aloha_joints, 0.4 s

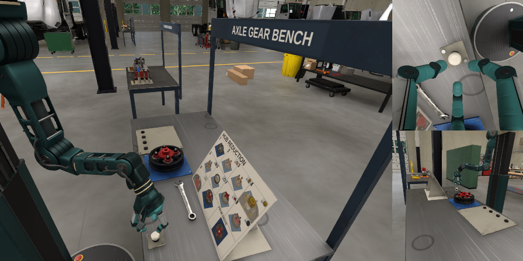R joints 29 -2 101 -14 -61 -157, 375 -190 79, 0 1 -100, -66 75 0, 41, tips 0 -29 153, 25 15 152, -25 14 153. Torso joints 842. Base. Camera 381 -666 708, 26 84 -49, 96 -28 2
[0.505, -0.043, 1.762, -0.249, -1.067, -2.747, 0.28, 0.000, -0.029, 0.153, 0.025, 0.015, 0.152, -0.025, 0.014, 0.153, 0.842, 0.000, 0.000, 0.000]

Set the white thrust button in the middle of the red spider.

[0.505, -0.019, 1.597, -0.274, -0.930, -2.703, 0.28, 0.000, -0.029, 0.153, 0.025, 0.014, 0.152, -0.025, 0.015, 0.153, 0.842, 0.000, 0.000, 0.000]
